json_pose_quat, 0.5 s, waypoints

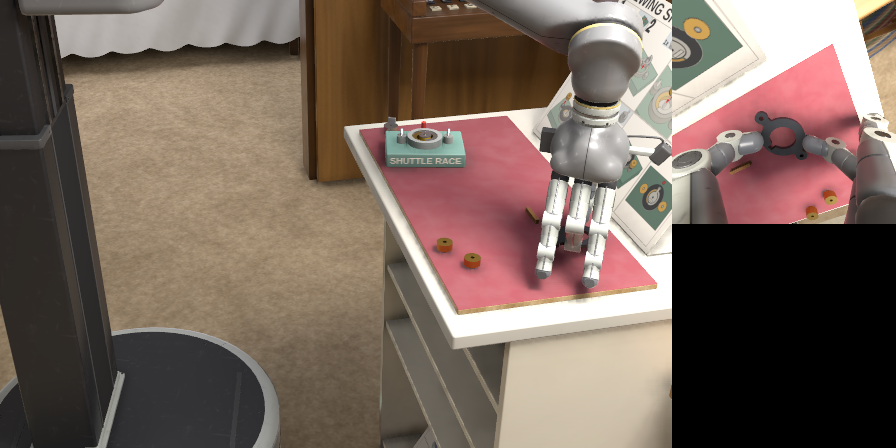R 746 -304 35, 0 0 -100, -35 -94 0, 47, tips 0 -37 159, 30 108 170, 0 33 161, -30 111 168. Base. Camera 386 -1414 717, 2 86 -51, 100 -2 -1
{"arm": {"position": [0.746, -0.304, 0.035], "rotation": [0.001, 0.984, -0.180, -0.001], "gripper": 0.047, "thumb": [0.000, -0.037, 0.159], "index": [0.030, 0.108, 0.170], "middle": [0.000, 0.033, 0.161], "ring": [-0.030, 0.111, 0.168]}, "base": [0.000, 0.000, 0.000]}

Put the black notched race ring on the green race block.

{"arm": {"position": [0.738, -0.290, 0.055], "rotation": [0.005, 0.980, -0.194, 0.032], "gripper": 0.032, "thumb": [0.000, -0.030, 0.156], "middle": [0.000, 0.023, 0.157], "ring": [-0.030, 0.098, 0.175]}}
